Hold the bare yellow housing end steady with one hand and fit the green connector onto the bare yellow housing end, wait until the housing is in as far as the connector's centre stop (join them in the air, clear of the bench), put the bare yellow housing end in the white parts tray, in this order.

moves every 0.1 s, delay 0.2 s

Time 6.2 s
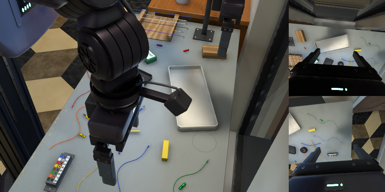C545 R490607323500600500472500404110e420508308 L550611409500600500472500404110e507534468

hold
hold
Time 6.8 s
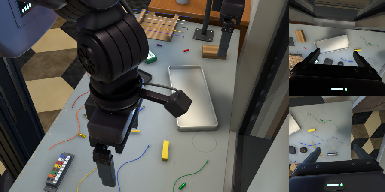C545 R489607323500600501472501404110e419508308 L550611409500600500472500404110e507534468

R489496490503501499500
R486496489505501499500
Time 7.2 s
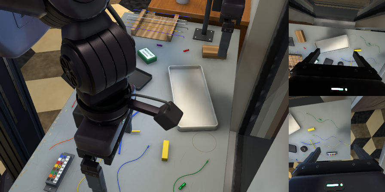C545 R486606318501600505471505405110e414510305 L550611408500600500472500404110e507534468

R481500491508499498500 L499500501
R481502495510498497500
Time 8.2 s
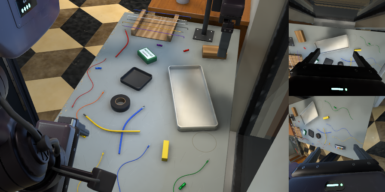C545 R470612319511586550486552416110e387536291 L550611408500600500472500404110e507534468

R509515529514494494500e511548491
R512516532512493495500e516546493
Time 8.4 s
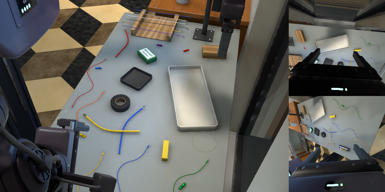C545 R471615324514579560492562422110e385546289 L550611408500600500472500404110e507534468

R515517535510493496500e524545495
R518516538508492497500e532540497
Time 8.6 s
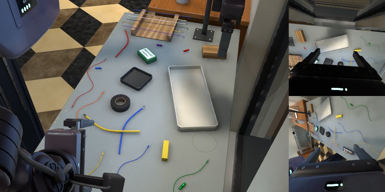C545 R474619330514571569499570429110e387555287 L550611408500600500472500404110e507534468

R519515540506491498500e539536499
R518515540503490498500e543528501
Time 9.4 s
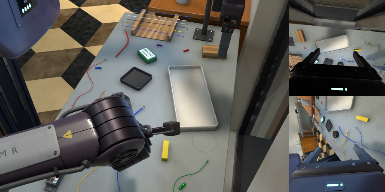C545 R488634364491565575524575438110e420578288 L550611408500600500472500404110e507534468

R507514514486486497500e544483517
R506513507484487497500e543479519
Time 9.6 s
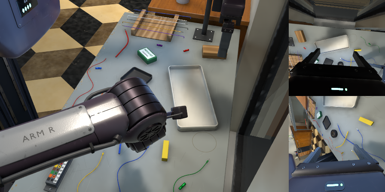C545 R490637369484571568531569435110e431577291 L550611408500600500472500404110e507534468

R507512500483488497500e538475520
R509510493482488497500e535473523
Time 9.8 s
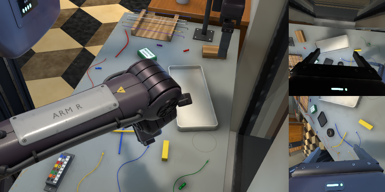C545 R492641372478579558540561432110e441573294 L550611408500600500472500404110e507534468

R510508487482489496500e530472522
R511505483482491496500e525472522
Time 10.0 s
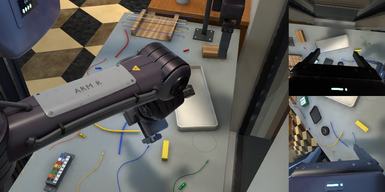C545 R494643371475586545548551429110e449568299 L550611409500600500472500404110e507534468

R512502480482493495500e521474523
R513499478483493495500e517474521
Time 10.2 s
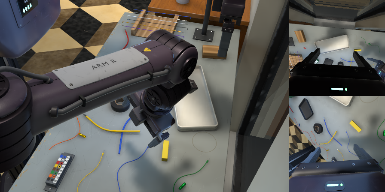C545 R497645368475592530555539427110e455561303 L550611409500600500472500404110e507534468

R514497477485494496500e515477521
R513495478486495496500e512480519
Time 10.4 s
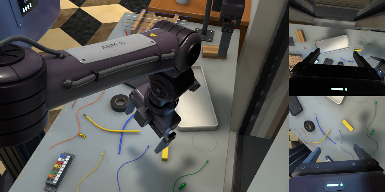C545 R499645363477596516560527425110e459555308 L550611409500600500472500404110e507534468

R512493479487496496500e509482516
R510493482489497497500e507485514
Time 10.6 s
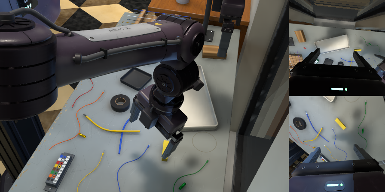C545 R503645358479598505564517425110e462550312 L550611409500600500472500404110e507534468

R508493485491498497500e506488513
R505494489493498498500e504492509
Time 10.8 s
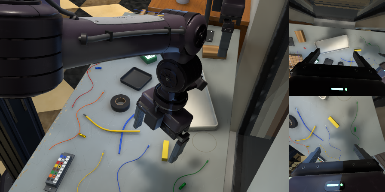C545 R506643353482598495567508426110e464546315 L550611409500600500472500404110e507533468

R503496493496499499500e503495507
R501498496
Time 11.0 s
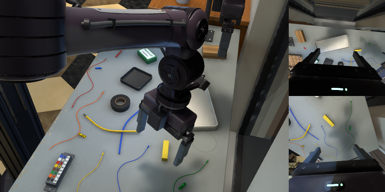C545 R507642350484598488568502427110e465542317 L550611409500600500472500404110e507534468

hold
hold
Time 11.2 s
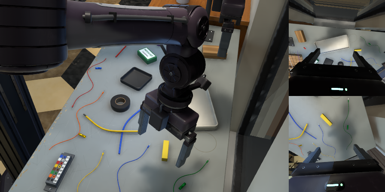C545 R508642349484598486568500427110e465541318 L550611409500600500472500404110e507534468

hold
hold
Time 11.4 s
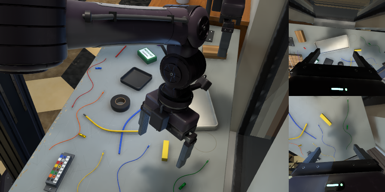C545 R508641348484598486568501427110e465541319 L550611409500600500472500404110e507534468

hold
R498499501
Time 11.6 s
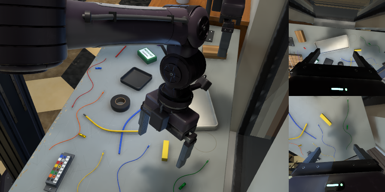C545 R508641348484598486568501427110e465541319 L550611409500600500472500404110e507534468

hold
R498499501
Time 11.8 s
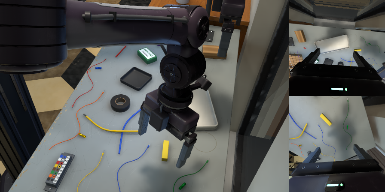C545 R508641348484598486568501427110e465541319 L550611409500600500472500404110e507534468

hold
hold
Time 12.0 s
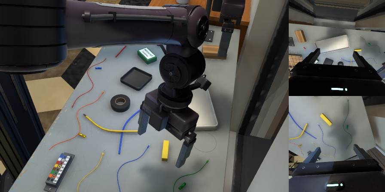C545 R508641349484598486568501427110e465541318 L550611409500600500472500404110e507534468

R500500500500500499460 L493504498500508500460e498496497
R502502499500500499460e504499506 L486510495500517499460
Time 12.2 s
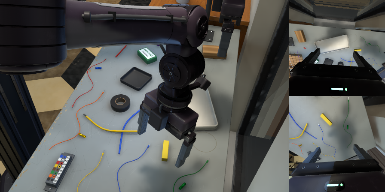C545 R508641349484598486568501427110e465541318 L550611409500600500472500404110e507534468

R502504499500500500460e505497509 L480514493500525499460
R503504499e506498510 L476517492500531499500
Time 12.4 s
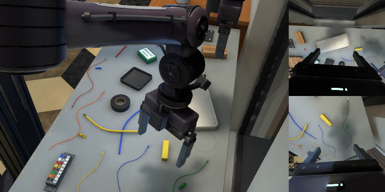C545 R508642349485598486568500427110e465541318 L549613408500600500464500407110e507533468

R505505499499500500460 L475519491500533499460
R505506499500500500460 L474519490500533499460
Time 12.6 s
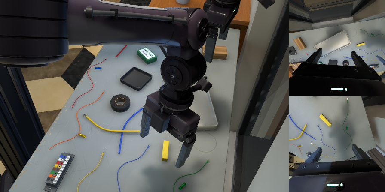C545 R509643348485598486568500427095e466540320 L544616406501600500445501417090e507532469

R505508498500500500460 L474519490501533499460
R506508498500500499460 L474519491501533499464
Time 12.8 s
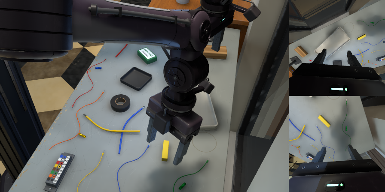C545 R510644348485598486568500427066e467540321 L539621404502600500425501433062e507533470

R507509498 L474520491501533500500
R507509498 L474520491501533500500
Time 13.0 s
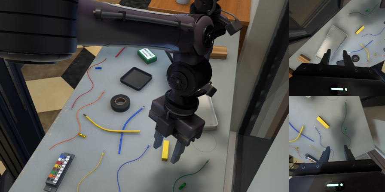C545 R512646348485598486568500427037e468541322 L533625402503600500411503455033e507533469

R508510498 L475519491501533499500e500501488
R509510497 L474519490500533499500e499500486
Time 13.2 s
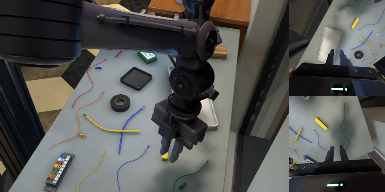C545 R514648347485598486568500427019e468543323 L527630400503600501402503479018e507534468

R508510497 L474519490501534499500
R508510497 L474519491501533499500
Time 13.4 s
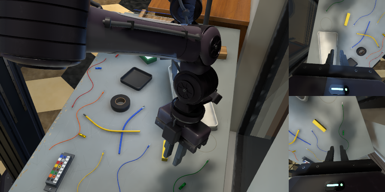C545 R516651346485598486568500427019e470544324 L522634397504600501400504505018e507535465

R508510498 L475519491501533499500
R508509499 L475519491502533499500
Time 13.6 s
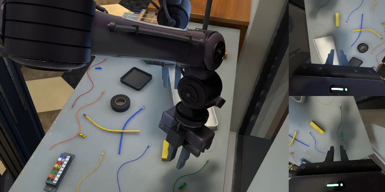C545 R518653346485598486568500427019e471546325 L516639395504600500405504531018e507535462

R506508498 L474519491502533499500e497502477
R505507498 L474519491501533499500e495500476
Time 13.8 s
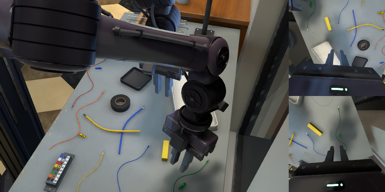C545 R519655345485598486568500427019e472548327 L512642393505600500413504548018e507536458

R505506499 L474519490502533499500e495503475
R505506499499499500500 L475519491502533499500e495506475
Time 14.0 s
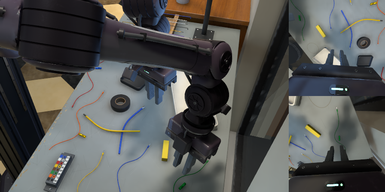C545 R522657345485598486568500427019e473550328 L505648391506600500433504574018e506536453

R504505499 L476519491502533499500
R503503500 L477517492502531499500
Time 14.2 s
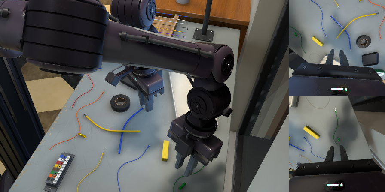C545 R523659344485598486569500427019e474551329 L500652388507600500454503589018e505536448

R502502500 L480514494502525499500
R501502500 L485511495501519500500
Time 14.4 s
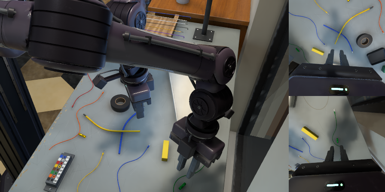C545 R524660344485598485569500428019e475552331 L495656386507600500478501597018e504537442

L492505497500510500500
L497501500
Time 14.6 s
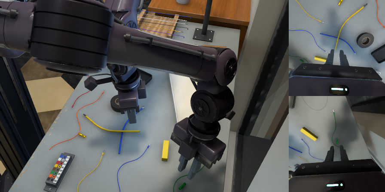C545 R524661344485598485569500428019e475553332 L491659385508600501495500600018e502539437

hold
R499499501 L499499501500500500500
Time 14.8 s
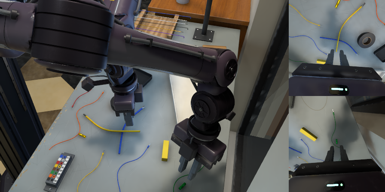C545 R525661344485598485569500428019e475553332 L489660384508600500501500600018e501539435

L500499501
hold
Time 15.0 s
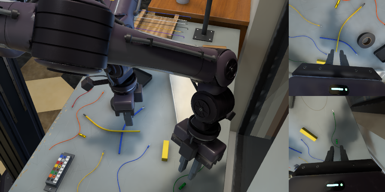C545 R525661344485598485569500428019e475553332 L489660385508600500501500600018e501539435

hold
hold
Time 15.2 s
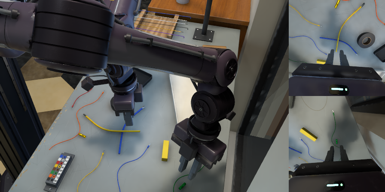C545 R525661344485598485569500428019e475553332 L489660385508600500501500600018e501539435

L499499501
hold
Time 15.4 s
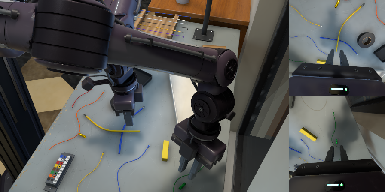C545 R525661344485598485569500428019e475553332 L490660385508600500501500600018e501539435

L499499501
L499499501
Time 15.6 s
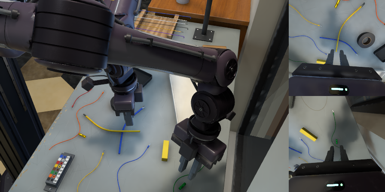C545 R525661344485598485569500428019e475553332 L489660385508600500501500600018e501539435

hold
L499499501
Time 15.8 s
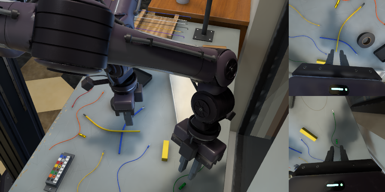C545 R525661344485598485569500428019e475553332 L489660385508600500501500600018e501539435

R499504500500500500496 L499504501500501500500
R498512500 L500512501500502501500
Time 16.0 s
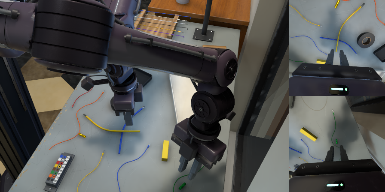C545 R525661344485598485569500428019e475553332 L489660385508600500501500600018e501539435

R498520500e503520503 L500519501500503501500
R499524500e501526501 L499523501499503501500e506523499
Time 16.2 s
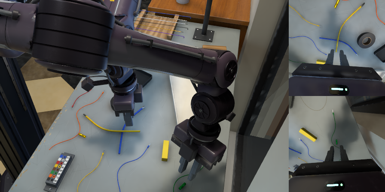C545 R525663344485598485569500428019e475554332 L489662385508600500502500600018e502540435

R499521500501501499500 L499521501499502501500e507524503
R499515500 L500514502e506520504
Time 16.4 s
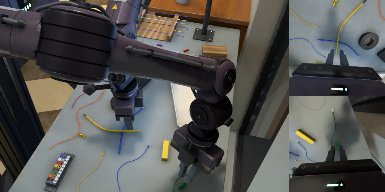C545 R525668343485598485569500428015e476558332 L490667385507600500504500600018e502543434

R499509501500500500500 L499508501e504515503
R499506501 L499506501e502512501
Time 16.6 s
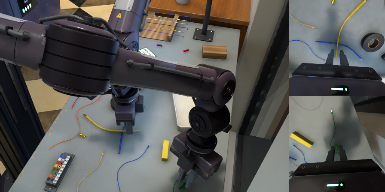C545 R525672343485598486568500427015e476562332 L490671385506600499505500600018e503548435

R498504501 L499504501e502509502
Le501505501
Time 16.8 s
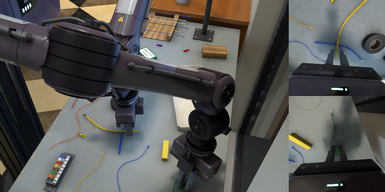C545 R525674343485598486568500427015e476564333 L489673385506600499506500600018e504551436

hold
hold
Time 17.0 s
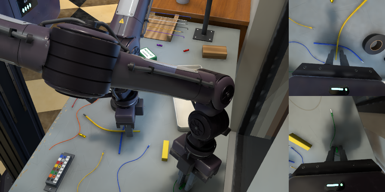C545 R525675343485598486568500427014e476565333 L489674385506600499505500600018e505553436

R499501501500500500486 L500499501500500500482
hold
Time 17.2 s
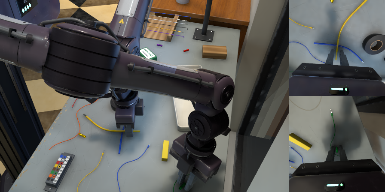C545 R525675343485598486568500427014e476565333 L489674385506600499505500600018e505553436

hold
hold
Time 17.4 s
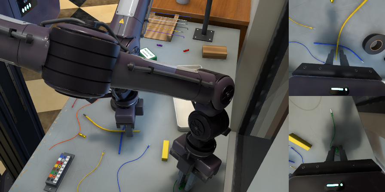C545 R525675343485598486568500427015e476565333 L489673385506600499505500600018e505553436

hold
hold
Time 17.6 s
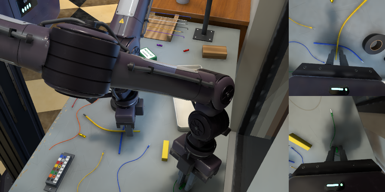C545 R525675343485598486568500427014e476565333 L489673385506600499505500600009e505553436

R499501500
hold
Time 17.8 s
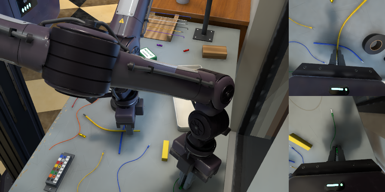C545 R525675343485598486568500427006e476565333 L489673385506600499505500600004e505553436

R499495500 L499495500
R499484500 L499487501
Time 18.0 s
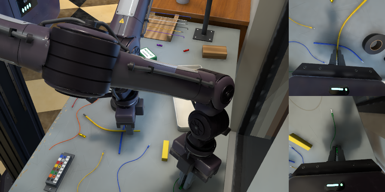C545 R525675343485598486568500427006e476565333 L490673385506600499505500600004e505553436

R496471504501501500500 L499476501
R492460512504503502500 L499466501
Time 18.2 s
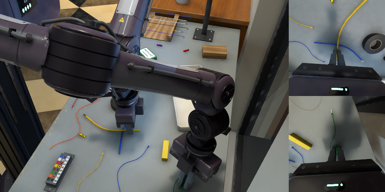C545 R525673343485598486568500427006e476564333 L490672385506600499505500600004e505553436

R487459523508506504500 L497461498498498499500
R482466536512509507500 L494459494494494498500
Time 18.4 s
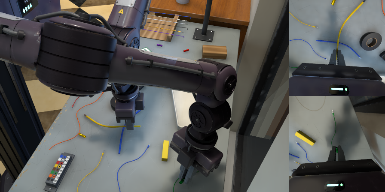C545 R524666345485598488568501426006e475560330 L490666385506600499505501600004e505549438

R479472544515511509500e498490498 L491463488489490498500
R478475547516511510500e498490498 L488473482484486498500
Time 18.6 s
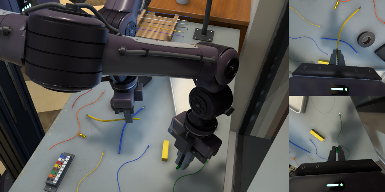C545 R521657350481598496563509423007e473556327 L489657384507600497503503600004e505544441

R476476547516511511500e498494498 L486481480481484498500
R474476546516512512500e496499493 L486484479479484498500
